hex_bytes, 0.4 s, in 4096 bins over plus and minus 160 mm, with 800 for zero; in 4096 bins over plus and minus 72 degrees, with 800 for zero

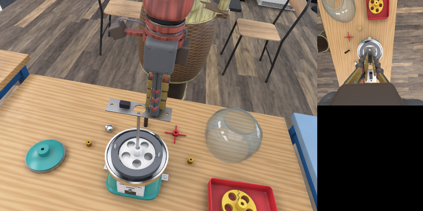R 27 364 344, 0 100 -1, -14 -1 -99, 11. Base. Camera 1422, 7 73 68, 100 -9 0

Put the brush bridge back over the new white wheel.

8027F8B08800800800FF4800800800
